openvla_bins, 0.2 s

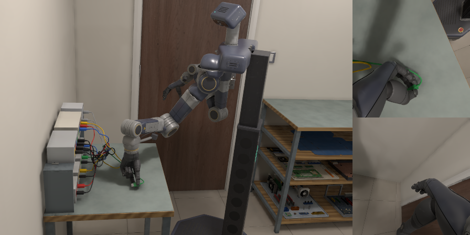R -20 -111 2238, -8 93 36, -95 -18 26, 96, tips 15 -12 123, 21 106 124, 4 106 125, -13 107 122, -28 104 102. L -165 275 1503, 21 93 -28, 35 -34 -87, 5, tips 15 -36 124, 24 -55 125, 6 -56 126, -10 -42 56, -22 -42 51. Base. Camera 834, 8 -93 -36

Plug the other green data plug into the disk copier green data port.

128 128 128 128 128 128 255 128 128 128 128 128 128 128 128 128 128 128 128 128 128 128 125 128 133 111 146 129 0 128 128 128 128 128 128 128 128 128 128 128 128 128 128 128 128 128 128
